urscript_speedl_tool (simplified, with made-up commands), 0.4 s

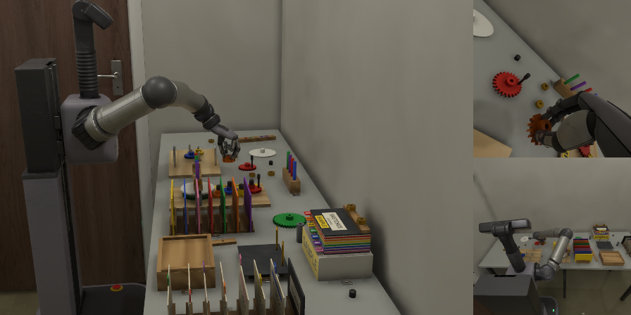R -33 577 1847, 1 100 0, 99 -1 -15, 15, tips 13 24 105, 20 52 106, 5 51 106, -8 34 50. Base. Camera 655, 0 30 95, 100 1 0

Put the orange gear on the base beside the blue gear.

speedl(in_tool([0.142, -0.146, -0.089, 0.02, -0.01, 0.00]), a=5)
rq_move(254)
set_thumb([-0.002, 0.003, -0.002])
set_index([0.000, 0.000, 0.000])
set_middle([0.000, -0.001, -0.002])
set_ring([0.000, 0.002, -0.001])
set_base([0.000, 0.000, 0.000])
